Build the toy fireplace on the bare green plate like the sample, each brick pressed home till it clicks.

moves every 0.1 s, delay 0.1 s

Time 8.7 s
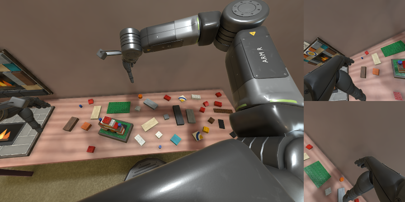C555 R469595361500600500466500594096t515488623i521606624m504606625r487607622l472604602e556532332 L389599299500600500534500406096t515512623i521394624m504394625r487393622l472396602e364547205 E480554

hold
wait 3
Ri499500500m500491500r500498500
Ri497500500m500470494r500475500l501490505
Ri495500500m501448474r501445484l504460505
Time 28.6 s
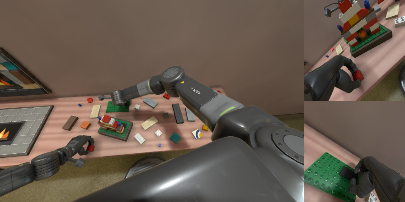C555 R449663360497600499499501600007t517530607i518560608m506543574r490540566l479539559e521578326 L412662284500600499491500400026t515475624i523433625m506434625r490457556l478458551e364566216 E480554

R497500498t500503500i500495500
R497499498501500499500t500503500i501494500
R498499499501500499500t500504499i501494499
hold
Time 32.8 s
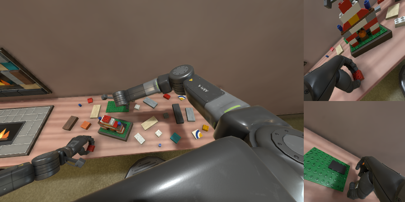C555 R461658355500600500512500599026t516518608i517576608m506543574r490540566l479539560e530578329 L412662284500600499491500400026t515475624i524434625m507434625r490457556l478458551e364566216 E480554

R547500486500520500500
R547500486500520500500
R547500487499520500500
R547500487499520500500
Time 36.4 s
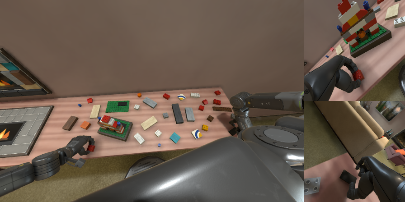C555 R626661308500600500551500414027t517518607i516576608m506543574r490540566l479539560e625554283 L412662284500600500491500400026t516475624i525433625m507434625r490457556l478458551e363566216 E480554

hold
Lt502479493m499509497
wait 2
R498499501
R497500501
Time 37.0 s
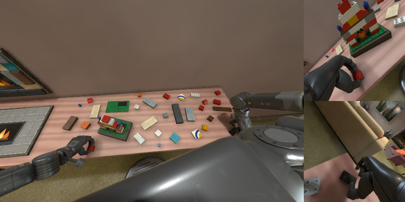C555 R626661308500600500551500414027t517518607i516576608m506543574r490540566l479539560e625554282 L412662284500600500491500400026t516474624i524433625m506434625r490457556l478458551e363566216 E480554

R497500501
R498499501
hold
hold
R499502501501501500500
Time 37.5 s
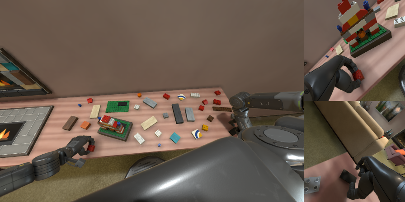C555 R626661309500600500551500414027t517518607i516576608m506543574r490540566l479539560e625555283 L412662284500600500491500400026t516474624i524433625m506434625r490457556l478458551e363566216 E480554

R499507501
R500511501500501500500
R500514501
R499513500500501500500
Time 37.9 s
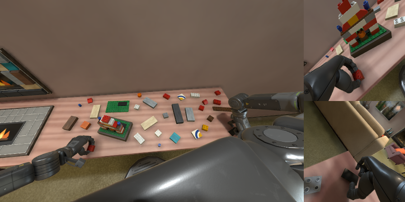C555 R626665309500600501550501413027t517518607i516576608m506543574r490540566l479539560e625556284 L412662284500600500491500400026t516474624i524433625m506434625r490457556l478458551e363566216 E480554

R499510500t500503500i500497500
R499506500t501509500i501492500
R500503500t500506500i500499500
Rt500504499i500497499m500500499r500501499l500500499
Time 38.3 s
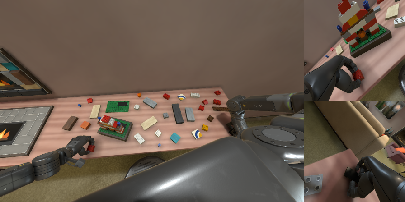C555 R626669309499600501549501413019t517523607i517571608m506543574r490540566l479539560e624559286 L412662284500600500491500400026t516474624i524433625m506434625r490457556l478458551e363566216 E480554

Rt500499500i500496500m500501500r499500500l500499500
Rt501502500m500500501
Ri500495500m500500501r500500501 Lt501479494i498510497
Rt500500499i500499500
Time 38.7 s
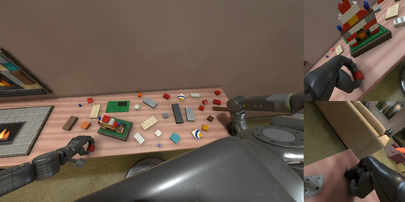C555 R626669309499600501549501413015t517525607i517567608m506543575r490540566l479539560e624559287 L412662284500600500491500400026t516474624i524433625m506434625r490457556l478458551e363566216 E480554

R499499501t500503498i501496498m500500498r500501499l500501499
R499497501m500500497r500500497l500501498
R499494501t500504499i501495498m500500497l501500498
R499492500t500504499m500500497r500500497l501500497
R499491500t500505499i501494498m500500497
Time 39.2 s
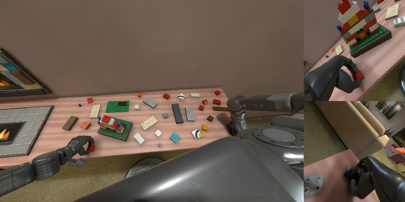C555 R626668309499600501549501413015t517525606i517567608m506544572r490540564l479539558e624558286 L412662284500600500491500400026t516474624i524433625m506434625r490457556l478458551e363566216 E480554

R499490500t500506498i501493498m500500497r500501498
R499491500t500507497i501492497m500500497r500501498l500501498
R499494500
R499496501t500509496i501491496m500501498r500501498l500501498
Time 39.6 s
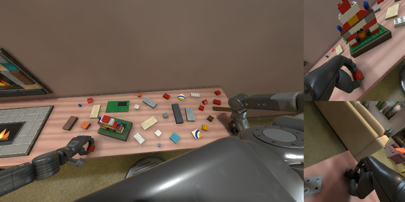C555 R626665309499600501549501413015t517525607i517567608m506544568r490541561l479540555e625556284 L412662284500600500491500400026t516474624i524433625m506434625r490457556l478458551e363566216 E480554

hold
Rt501510496i502489496m500500498r500501498l500501498
hold
Rt500511496i502488495m500500498r499501498
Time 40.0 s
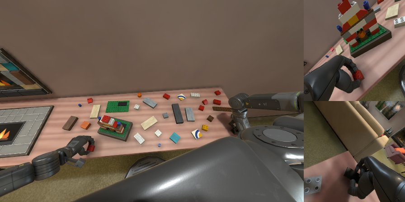C555 R626664309499600501549501413015t517525607i517567608m506544566r490542559l479541553e625556284 L412662284500600500491500400026t516474624i524433625m506434625r490457556l478458551e363566216 E480554

R499498500
R497492501500499500500m500501498r500501498l500500499
R492486502500497500500i502489495
R480485505500493500500
